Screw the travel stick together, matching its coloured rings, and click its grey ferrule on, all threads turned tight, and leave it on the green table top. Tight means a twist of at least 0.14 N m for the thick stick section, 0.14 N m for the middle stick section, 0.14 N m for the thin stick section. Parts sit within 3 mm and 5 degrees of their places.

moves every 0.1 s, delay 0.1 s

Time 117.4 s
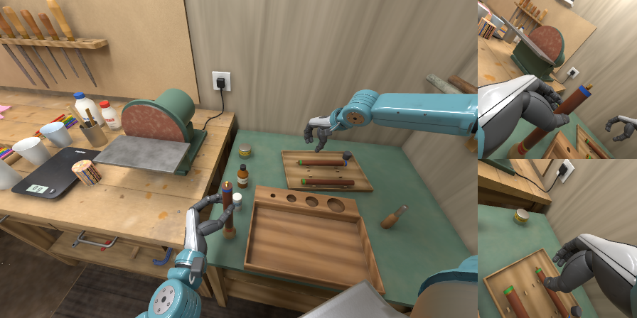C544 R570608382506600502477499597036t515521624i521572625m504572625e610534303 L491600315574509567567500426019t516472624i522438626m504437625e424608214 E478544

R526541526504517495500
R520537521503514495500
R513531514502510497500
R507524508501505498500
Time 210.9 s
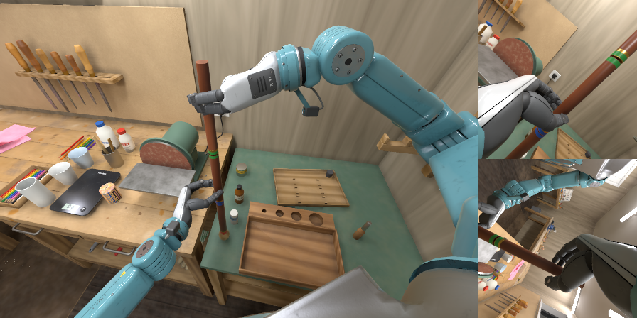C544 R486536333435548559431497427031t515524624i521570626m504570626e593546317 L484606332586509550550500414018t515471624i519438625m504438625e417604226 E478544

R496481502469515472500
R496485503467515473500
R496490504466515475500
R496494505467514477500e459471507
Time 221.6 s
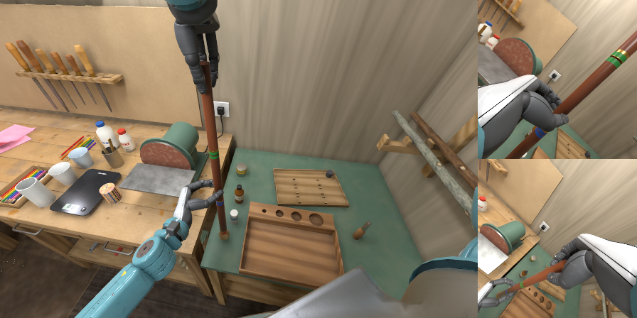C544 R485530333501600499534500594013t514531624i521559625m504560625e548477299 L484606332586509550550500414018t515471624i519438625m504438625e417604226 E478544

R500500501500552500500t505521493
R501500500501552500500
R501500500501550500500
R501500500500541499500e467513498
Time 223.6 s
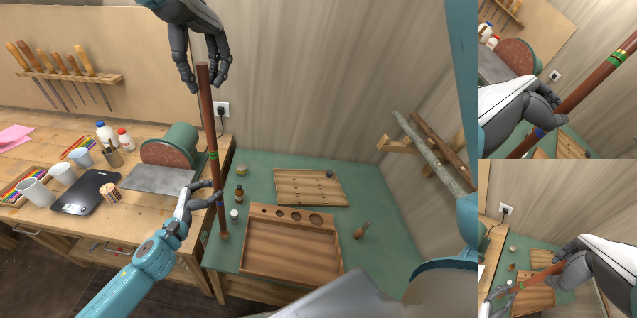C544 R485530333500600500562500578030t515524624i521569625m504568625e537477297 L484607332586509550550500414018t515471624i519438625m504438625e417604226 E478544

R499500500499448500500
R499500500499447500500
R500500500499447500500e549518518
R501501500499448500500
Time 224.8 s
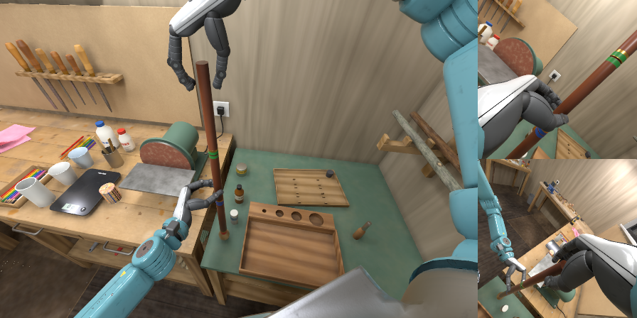C544 R484529332501600500402500481032t515523624i521570625m504570625e571506320 L484606332586509550550500414018t515471624i519438625m504438625e417604226 E478544

R500501500500457500500
R500501500500469500500e473504505
R500500500500483500500
hold
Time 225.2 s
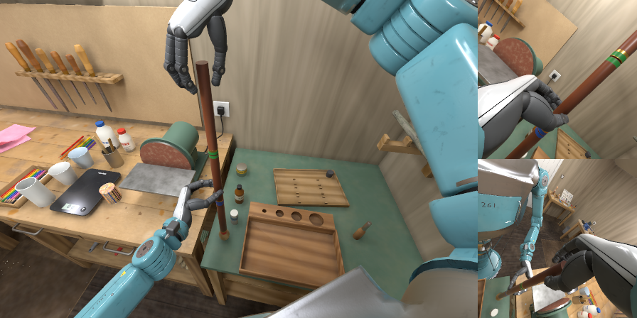C544 R485529332500600499420500440032t515523624i521570626m504570625e561509322 L484606332586509550550500414018t515471624i519438625m504438625e417604226 E478544

hold
hold
hold
R501501501500501499500t500504500i500497500m500497500
R502501501501503499500t500506500i500495500m500495500
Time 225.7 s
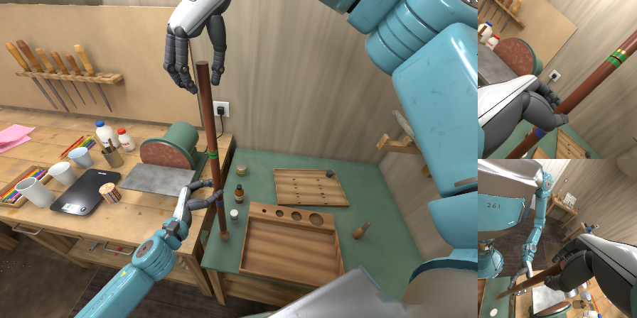C544 R485529332501600499421500438031t515524624i521570626m504570625e560509323 L484606332586509550550500414018t515471624i519438625m504438625e417604226 E478544

Ri500495500m500495500
Rt500505500i500494500m500495500
R499501500500501500500t500504500i500494500m500495500
Rt500504500i500494500m500495500
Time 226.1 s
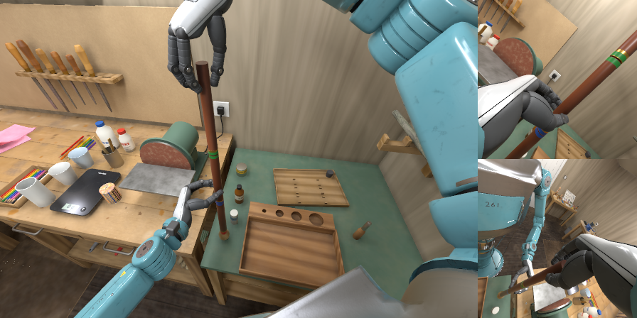C544 R485529332501600500420501440019t515530625i521563626m504564625e560509323 L484606332586509550550500414018t515471624i519438625m504438625e417604226 E478544

R500500501500501500500t500499500i500494500m500495500
R500500501500502500500t500502499i500498499m500499499
R500500501500505500500t501511497i499495498m500498499
R500500500500509500500t502520494i499491496m500497498
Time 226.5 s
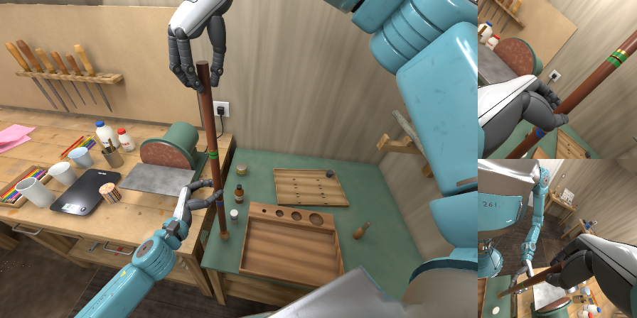C544 R485530332501600500418501442016t515529625i521560626m504561625e561509322 L484606332586509550550500414018t515471624i519438625m504438625e417604226 E478544

R500500500500519500500t502523492i499487495m500494497
R500500501500529500500t502521493
R500500501500540500500i499486495m501493497e529486489
R500500501500548500500
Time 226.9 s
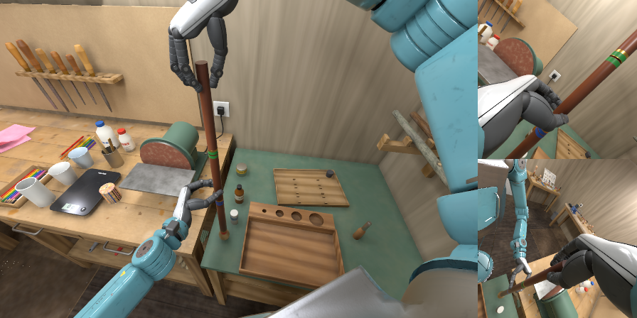C544 R485530333502600500402502481013t515532624i521559625m504561625e570506320 L484606332586509550550500414018t515471624i519438625m504438625e417604226 E478544

R499500500500552500500t503520493i499487495
R499500501500552500500e512472480
R499500501500552501500
R499500501500553500500
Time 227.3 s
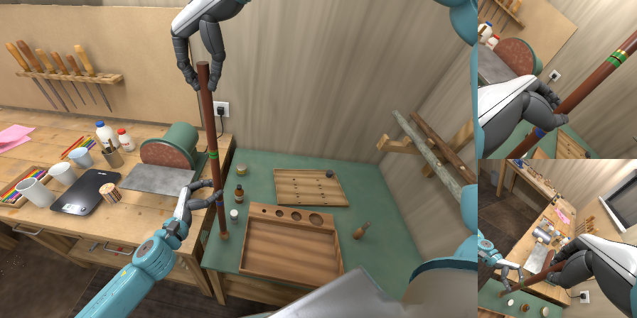C544 R485530333502600499411502545013t515532624i521559625m505561625e576498314 L484606333586509550550500414018t515470624i519438625m504438625e417604226 E478544

R500500501500553500500e478465479
R500500501500553500500
R500500501501553500500
R500500502501553500500e455476481
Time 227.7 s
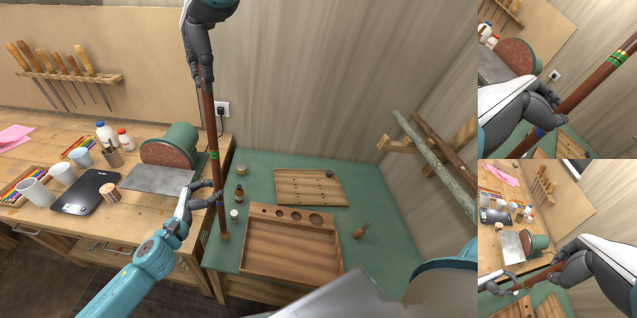C544 R485530333501600499477501597013t515532624i521559625m505561625e564481304 L484606332586509550550500414018t515471624i519438625m504438625e417604227 E478544

R500500502500553500500
R500500501500553500500 Lt503463483i500526488
R500500500501552500500e450496486
R500500500501552500500
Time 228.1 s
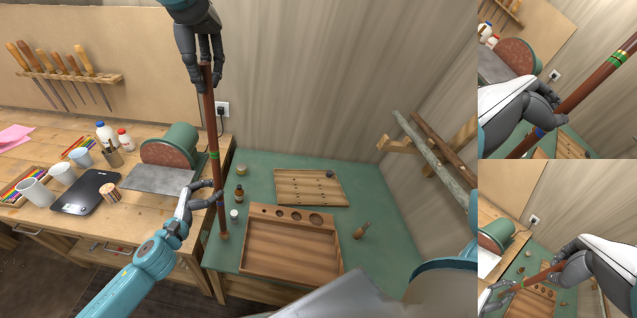C544 R485530333500600499552501585013t515532624i521559625m505561625e544476297 L484606332586509550550500414018t515471624i522438625m504438625e417604226 E478544

R500500500500552500500 Li498524489
R500500500500550500500
R501500500500541499500e468513499 Li499525488
R501500500500530499500e474506491 Li503528486m500514493
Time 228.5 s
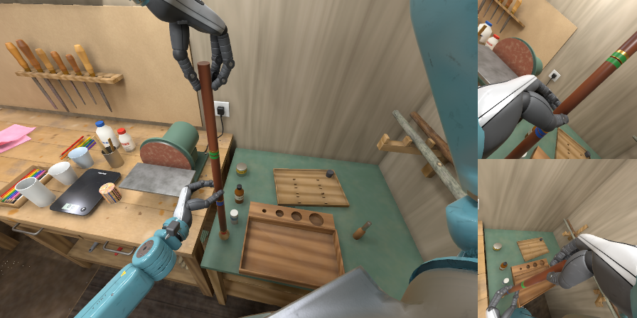C544 R485530333500600499595501531013t515532624i521559625m505561625e527481296 L484606332586509550550500413018t515471624i519438625m504438625e417604226 E478544

R500500500500516500500 Li500526488
Li496521491
R501500501500501500500 Lm501512494
hold
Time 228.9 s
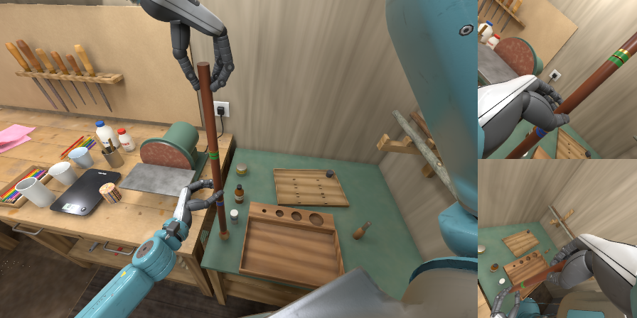C544 R485530333500600500599501517013t515532624i521559625m505561625e523482294 L484607332586509550550499414018t516471624i523439625m503438625e417604226 E478544

Rt504521493 Li498523490
R499500500500499500500t503516495i499490497m500494498
R499500500500498500500t501505499i500497499m500498499 Li495520491m501513494
R500500500500497500500t500499500i500501500m500501500 Li491515494
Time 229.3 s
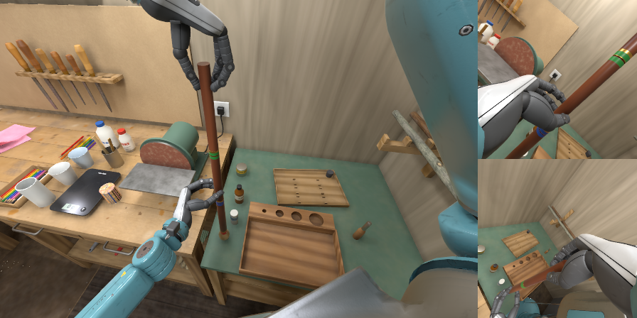C544 R485530333500600500598500518013t515532624i522559626m504561625e523482294 L484607332586509550550499414018t517472624i528439625m503438624e417604226 E478544

R500500500500495500500t500499500 Li492518493
R500500500500491500500t499498500i500501500m500502500e508498504 Li496522490
R500500500500482500500t499498500i500502500m500503500e516498509
R500500501500473500500t499495500i500507500m500506500
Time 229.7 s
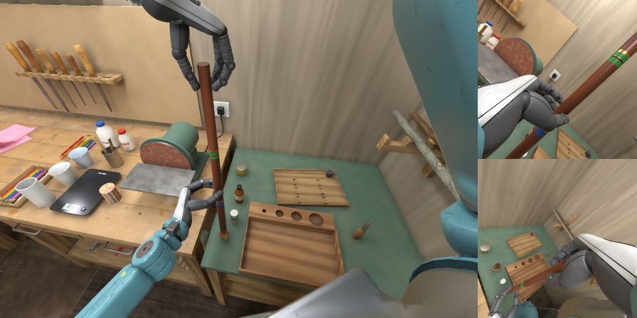C544 R485530333500600500596500528018t515529625i522561626m504563625e525481295 L484607332586509550550499414018t516471624i526439625m503438625e417604226 E478544

R499500501500461500500t500492500i500509500m500506500 Li493520491
R499499500500452500500t500495500m500505500
R499499499500448500500 Lt502462483i495522490
R499500500500448500500i499501500e548496508 Li498525489
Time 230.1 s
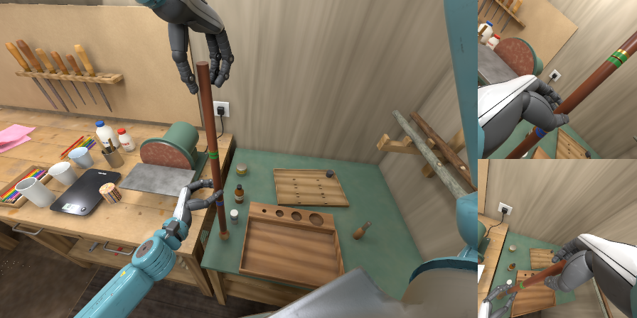C544 R485530333500600500555500584032t515523625i522570626m504570625e542477298 L484607332586509550550500414018t515471624i523439625m503438625e417604227 E478544

R500500500499448500500t500501500 Li497523489
R500500499499447500500e550511514 Li495522490
R500500499499447501500
R500500500499448501500
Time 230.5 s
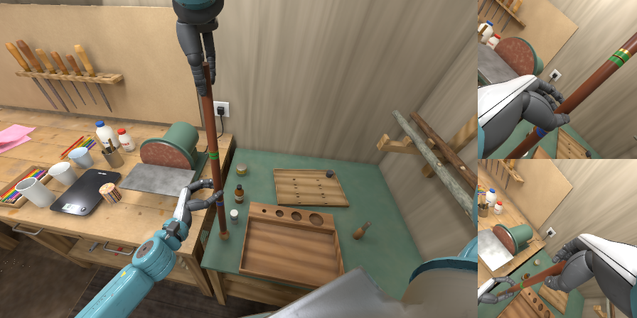C544 R485529333500600500480501598032t515523625i521570626m504570625e563481304 L484607332586509550550499414018t517471624i527439625m503438625e417604226 E478544

R500500501500448500500e538529519
R500501500500447500500
R500501499499447500500
R500501500499447500500e509532519
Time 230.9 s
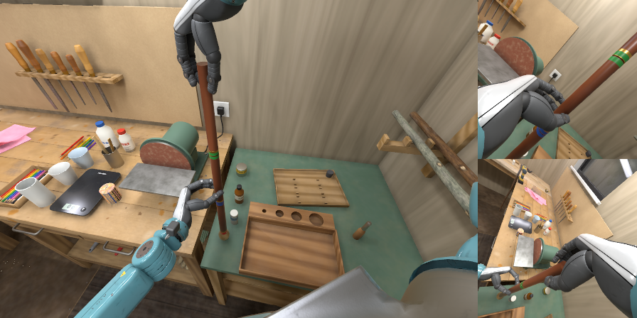C544 R485529332501600500417501556032t515524625i521570626m504570625e576495312 L484607332586509550550499414018t517471624i527439625m503438625e417604226 E478544

R500500501500447500500
R500500500500447500500
R500501500500447500500
R500501500500448500500e469516513
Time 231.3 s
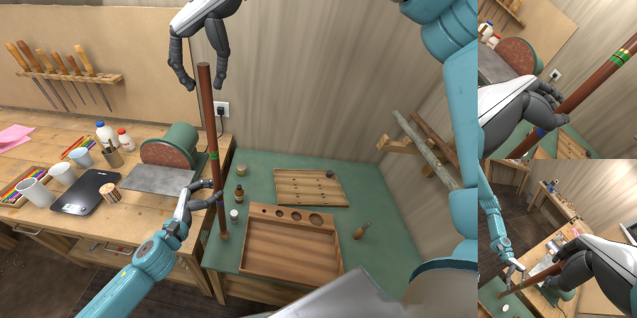C544 R485529332501600500400501492032t515524625i521570626m504570625e574504318 L484607332586509550550499414018t517471624i527439625m503438625e417604226 E478544

R500501500500457500500 Lt503461482i493523489
R500500500500469500500
R500500500500483500500
hold
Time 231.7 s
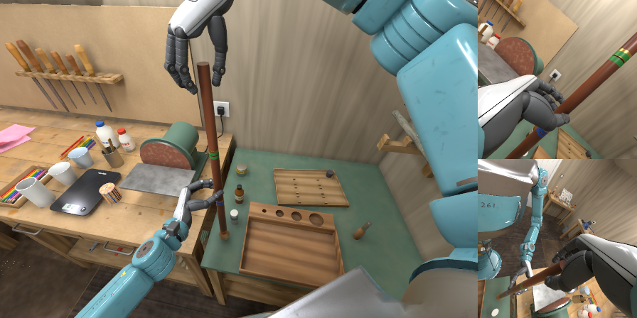C544 R485529332500600499421500439032t515524625i521570626m504570625e560509323 L484607332586509550550499414018t517471624i527439625m503438625e417604226 E478544

hold
hold
hold
R501501500501502500500t500503500i500496500m500497500
R502501499t500506500i500494500m500495500
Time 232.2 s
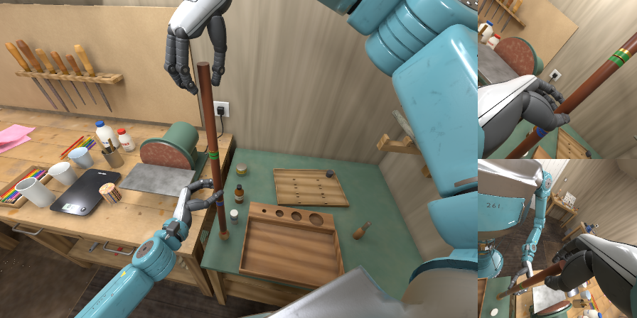C544 R485529332500600500421500439031t515524625i521570626m504570625e561509323 L484607332586509550550499414018t517471624i527439625m503438625e417604226 E478544

R502500499501502500500i500494500m500495500
R500500500500502500500t500505500i500494500m500495500 Li493524488m501513494
Rt500505500i500494500m500495500
R499500500500501500500t500499500i500494500m500495500
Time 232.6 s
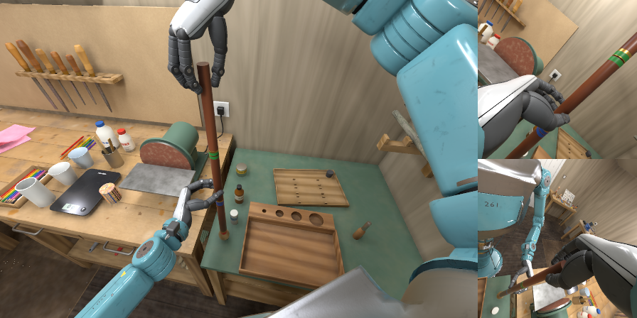C544 R485530332500600500419501441019t515529625i521563626m504564625e562509323 L484607332586509550550499414018t517471624i525439625m504438625e417604226 E478544

R500500500i500498500m500495500
R500500500500502500500m500495500
R500501500500505500500i500500499 L500501500
R500501500500507500500t501511498i500493498m500499499
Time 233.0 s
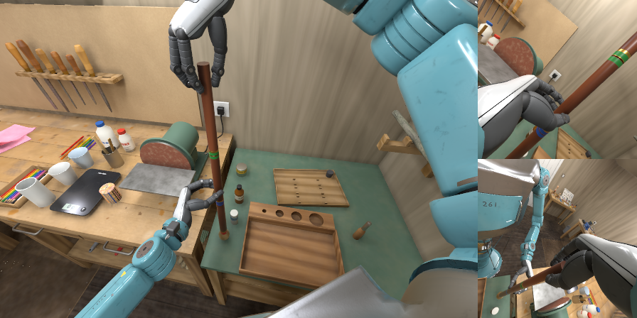C544 R485530332500600500418501443017t515527625i521560626m504559626e563509322 L484607332586509550550500414018t517471624i525439625m504438625e417604226 E478544

R500500501500509500500t502518495i500488496m500497498
R500500501500511500500t502521493i499487495m500495497
R500500500500511500500t502516495i499489496m500495497 Li495526488
R500500500500511501500e512495496
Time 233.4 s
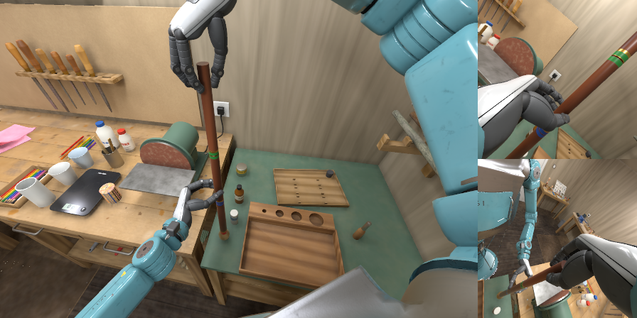C544 R485530332501600501411501454013t514530624i521558625m504559625e565509322 L484607332586509550550500414018t517471624i525439625m504438625e417604226 E478544

R500500500500511501500
R500500500500514500500
R500500501500528499500
R499500501500543500500
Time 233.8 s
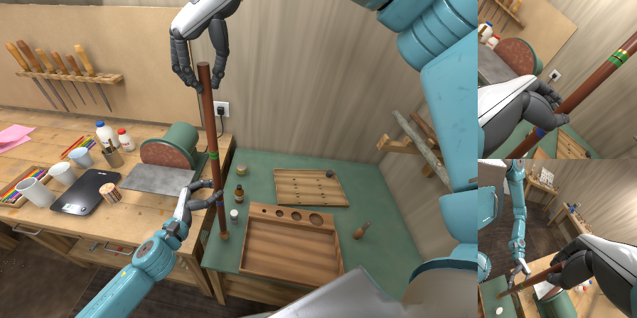C544 R485530332500600501405500470013t514530624i521558625m504559625e570507321 L484607332586509550550500414018t516471624i522439625m503438625e417604226 E478544

R500500500500550500500t503516495e520475482
R500500500500552500500t503518495i499488496m500494498
R499500501500553501500t504520493i499486495
R499500501500553501500t504521493m501493497e489467480
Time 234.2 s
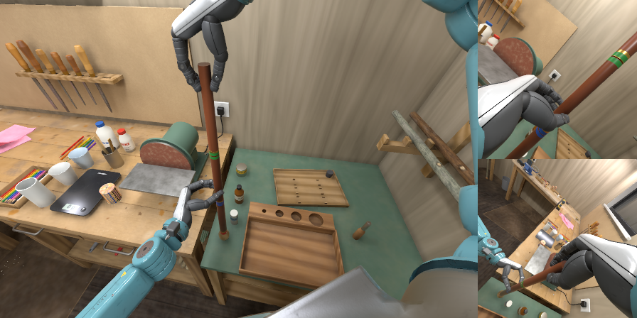C544 R485530332501600500407501537013t514530624i521558625m504559625e577498314 L484607332586509550550500414018t516471624i522439625m503438625e417604226 E478544

R499500501500552500500
R500500501500552500500
R500500501500553500500e461470480
R500500501500553500500
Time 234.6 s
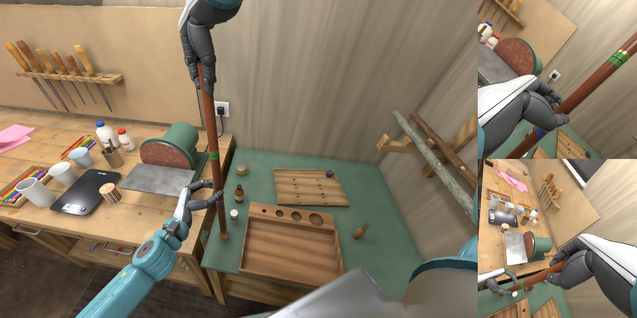C544 R485530332501600500459501591013t514531624i522557625m504559625e569485306 L484607332586509550550500414018t516471624i522439625m503438625e417604226 E478544

R500500500500553500500t503514496i498490496m500495498
R500500500500552500500t504517495i498489496m500494498e451489484
R500500501501552500500t504519494i498487495m500494497
R500500501501552500500t504521493i499485494m500493497
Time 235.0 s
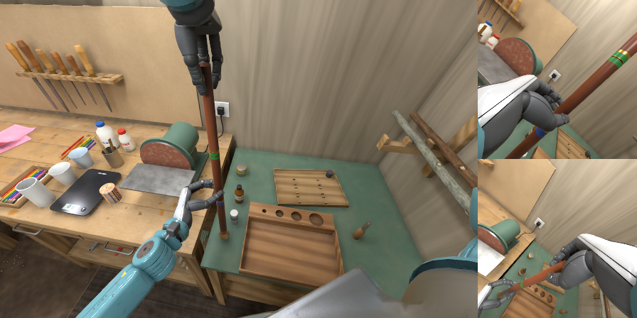C544 R485530333500600499543501590013t515530624i521558626m504559625e544476297 L484607332586509550550500414018t516471624i522439625m503438625e417604226 E478544

R500500500500552500500e455509494
R501500500500550500500
R501500500500541500500
R501500500500530500500e476506493
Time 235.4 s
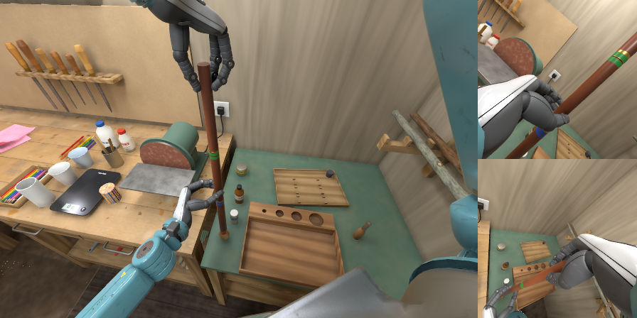C544 R486530333500600500593500537013t515531624i522558625m504559625e528481297 L484607332586509550550500414018t516471624i522439625m503438625e417604226 E478544

R500500500500516500500t503518494i498488495m501494497
Rt503515496i498489496m501495498
Rt503518494i498487495m501494497
Rt503515496i499489496m500495498
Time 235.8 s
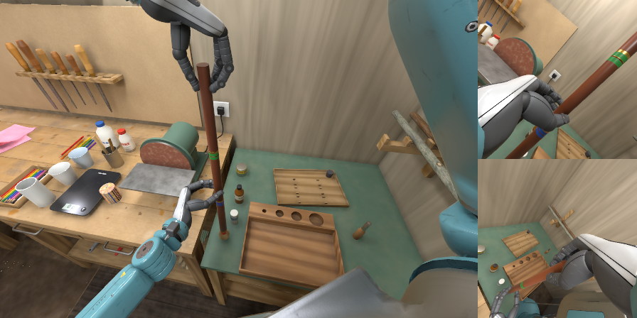C544 R486530333500600500598500517013t515530624i521558625m504559625e524482295 L484607332586509550550500414018t516471624i522439625m503438625e417604226 E478544

Rt502511497i499492497m500497498
R500500500500498500500t501504499i500497499m500499499
R500500500500497500500t500499500i500501500m500501500
R500500500500495500500t500499500i500501500m500501500
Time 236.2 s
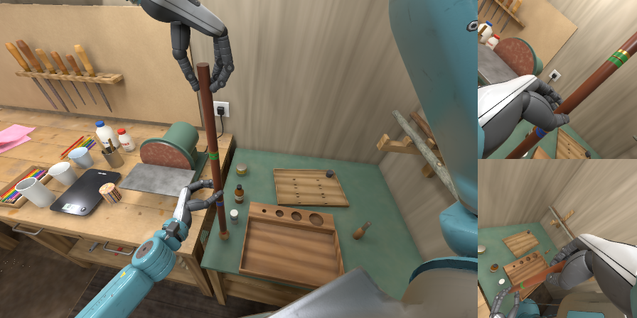C544 R486530333500600500598500519014t515530624i521559626m504560625e524481294 L484607332586509550550500414018t516471624i522439625m503438625e417604226 E478544

R500500500500491500500t500498500i500501500m500502500e508499504
R500500501500483500500t500498500i500502500m500502500
R500500501500473500500t500495499i500507499m500506500
R500500501500461500500t500493500i499512499m500509500e532491506
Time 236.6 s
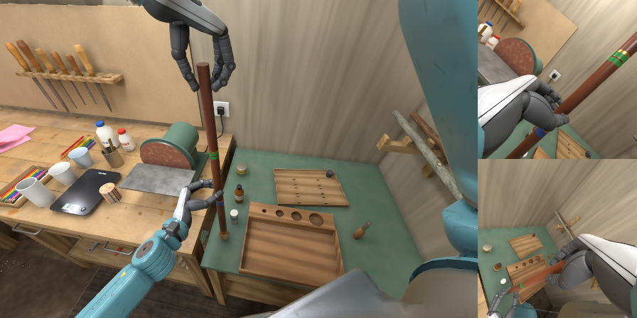C544 R486530333500600500593500538020t515527625i522562626m504562625e530479295 L484607332586509550550500414018t516471624i522439625m503438625e417604226 E478544

R500499500500452500500t500496500i499508500m500507500
R500499501500448500500t500499500
R500500501500448500500t500501500
R500500500500448500500e550504511
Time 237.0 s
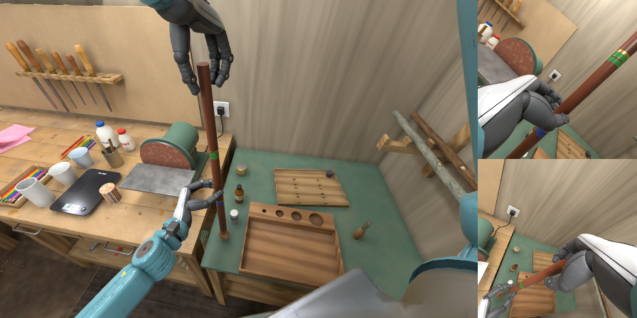C544 R485530333500600500554500584033t515522624i521571625m504570625e543477298 L484607332586509550550500414018t516471624i522439625m503438625e417604226 E478544

R499500500500448500500
R500500499500448500500
R500501500499448500500e545526518
R500501500499447500500
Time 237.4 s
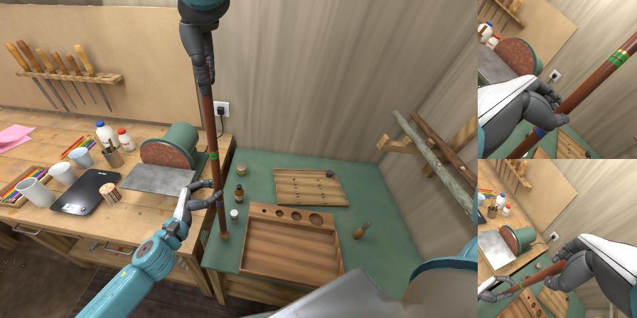C544 R485530332500600501471500596032t515523624i521571626m504570625e568485306 L484607332586509550550500414018t516471624i522439625m503438625e417604226 E478544

R500500500499447500500
R500500500500448500500e521532518
R500500501500448500500
R500500500500447500500
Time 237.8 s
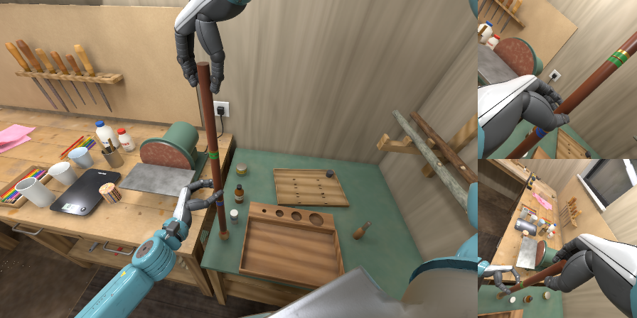C544 R485530332500600500417500556032t515523624i521571626m504570625e577495312 L484607332586509550550500414018t516471624i522439625m503438625e417604226 E478544

R501501500499447500500
R501501501500447500500e476522517 Lt503462482i497527487m501513495
R500501501500448500500
R499501500500457500500
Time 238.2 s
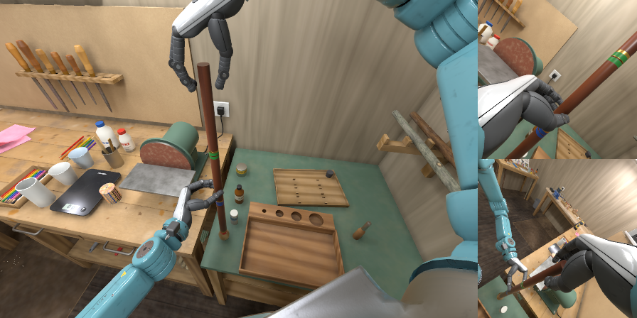C544 R485530332500600500402500483032t515523624i521571626m504570625e572507320 L484607332586509550550500414018t516471624i522439625m503438625e417604226 E478544

R500501499500469500500e474503505
R501500500501483500500
hold
R500500500
